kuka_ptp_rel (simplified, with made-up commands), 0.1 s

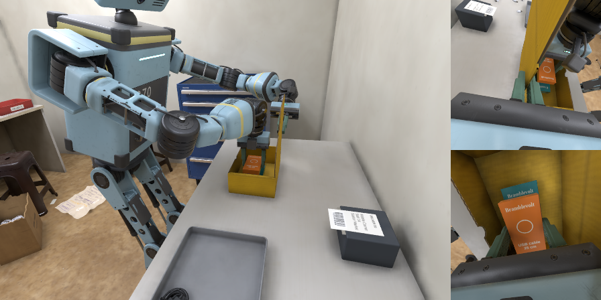R joints 77 11 -78 79 63 -91 -24, 480 -14 70, 0 1 -100, 100 -1 0, 58. L joints 77 29 -64 62 119 -70 -76, 570 90 167, -8 -84 -54, -100 8 2, 6. Torso joints 489. Base. Camera 595 -809 518, -24 87 -44, 97 25 -5

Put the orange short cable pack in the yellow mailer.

R: PTP_REL {A1 -0.59, A2 -0.34, A3 -0.28, A4 -1.08, A5 -0.45, A6 0.78, A7 -0.52}
R: GRIP(54.8)
L: GRIP(0.0)
